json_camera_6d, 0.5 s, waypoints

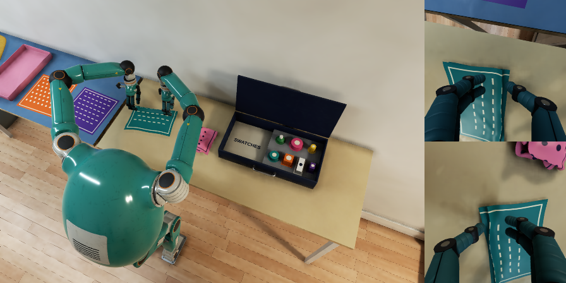R -224 -168 1596, 0 67 75, -24 72 -65, 34, tips 0 -26 146, 12 25 146, -12 25 147. L -413 -198 1624, -1 67 74, 25 -71 65, 34, tips 0 26 145, 12 -25 147, -12 -25 147. Base. Camera 1329, -4 -50 -87
{"right": {"position": [-0.224, -0.168, 1.596], "rotation": [0.970, 0.183, -0.160, -0.244, 0.723, -0.647], "gripper": 0.034, "thumb": [0.000, -0.026, 0.146], "index": [0.012, 0.025, 0.146], "middle": [-0.012, 0.025, 0.147]}, "left": {"position": [-0.413, -0.198, 1.624], "rotation": [-0.967, -0.193, 0.166, 0.255, -0.715, 0.651], "gripper": 0.034, "thumb": [0.000, 0.026, 0.145], "index": [0.012, -0.025, 0.147], "middle": [-0.012, -0.025, 0.147]}, "base": [0.000, 0.000, 0.000]}

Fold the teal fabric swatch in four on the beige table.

{"right": {"position": [-0.234, -0.171, 1.552], "rotation": [0.893, 0.371, -0.253, -0.448, 0.777, -0.442], "gripper": 0.045, "thumb": [0.000, -0.032, 0.145], "index": [0.012, 0.031, 0.147], "middle": [-0.012, 0.030, 0.147]}, "left": {"position": [-0.411, -0.217, 1.589], "rotation": [-0.889, -0.376, 0.262, 0.457, -0.772, 0.442], "gripper": 0.045, "thumb": [0.000, 0.032, 0.145], "index": [0.012, -0.030, 0.146], "middle": [-0.012, -0.031, 0.147]}, "base": [0.000, 0.000, 0.000]}
